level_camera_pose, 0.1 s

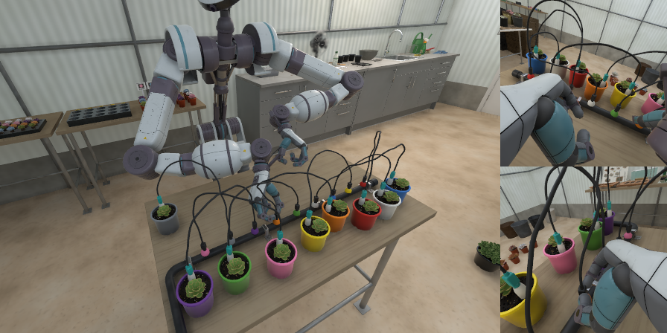R 73 581 569, 49 76 -41, -67 3 -74, 3, tips 24 40 133, 27 72 136, 9 56 79. L 150 516 797, -32 71 -63, -89 0 45, 12, tips 24 -36 133, 26 -81 135, 8 -54 92. Base. Camera 637, -2 54 84, 100 3 0
R518645392549576459433503426003t500500500i500500500m500500500 L538629449468571437411500545012t500500500i500500500m500500500 B500500500

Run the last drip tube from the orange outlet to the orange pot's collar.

R515642395550574456434500425009t500495499i499505499m500500501 L537629449468571437411500545012t500501500
